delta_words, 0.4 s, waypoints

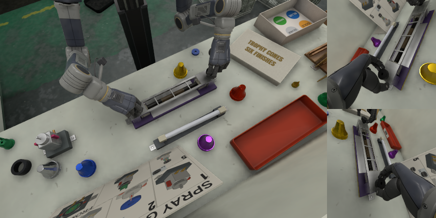R -163 598 265, 0 100 0, 98 0 -20, 28, tips 15 26 123, 24 68 125, 6 71 125, -9 40 62, -21 40 56. L 172 597 440, 0 100 0, 12 0 99, 44, tips 16 -14 125, 24 -72 126, 6 -73 125, -10 -40 66, -21 -39 59. Base. Camera 697, -5 92 40, 100 5 0

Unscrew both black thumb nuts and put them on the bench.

R up 2 near 1 ccw 33 tipright 1 close 15t501516496i499490498m500490497r500500497l500500498 L left 2 ccw 22 close 27t500485498i499508498m500507497r500500498l500499498 B500500500
